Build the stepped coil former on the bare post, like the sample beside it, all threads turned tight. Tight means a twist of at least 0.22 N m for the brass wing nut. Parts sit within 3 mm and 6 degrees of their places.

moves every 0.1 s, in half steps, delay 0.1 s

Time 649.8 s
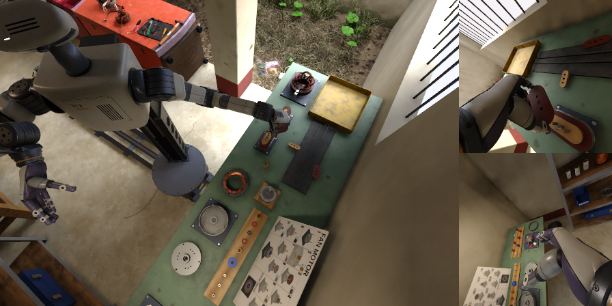C568 R374647272577543454439533428096t515488623i521606624m504606625r487607622l472604602e277637292 L552735381498600507406500465064t515506624i515400625m507455563r490458556l478458551e462714410

L468494490496458498500
L470496488496458498500
L470500488496460498500
L470502490496458496500
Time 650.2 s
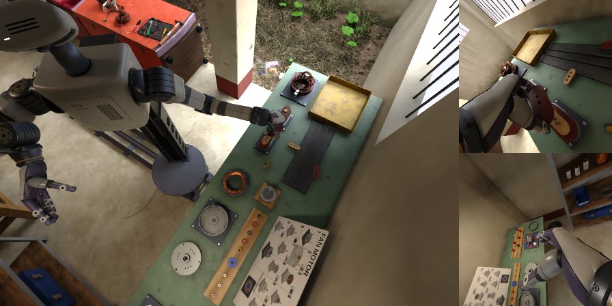C568 R374647272577543454439533428096t515488623i521606624m504606625r487607622l472604602e277637292 L546734379499600503418501443064t515506624i515400625m507455563r490458556l478458551e461717404

L470506490496458496500
L474512490496462496500
L480518492496466496500
L488520496498476498500
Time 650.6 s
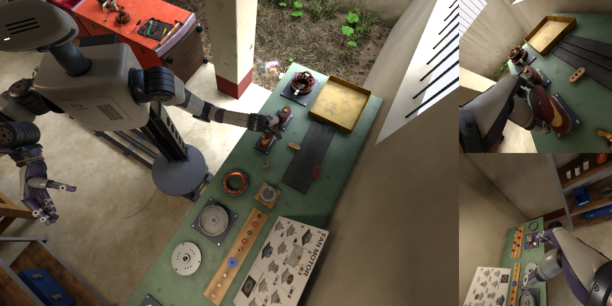C568 R374647272577543454439533428096t515488623i521606624m504606625r487607622l472604602e277637292 L541735377501600500438500421064t515506624i515400625m507455563r490458556l478458551e458721395

L494518498500486500500
L498512500500494500500
Le500498504
L500502500
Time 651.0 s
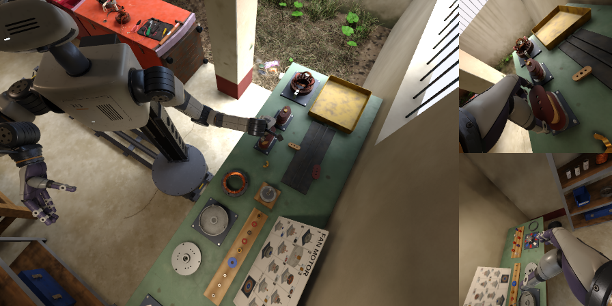C568 R374647272577543454439533428096t515488623i521606624m504606625r487607622l472604602e277637292 L539738376502600499446500416064t515506624i515400625m507455563r490458556l478458551e457722393

L500500500500500500500
hold
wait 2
L500502500
L498504500
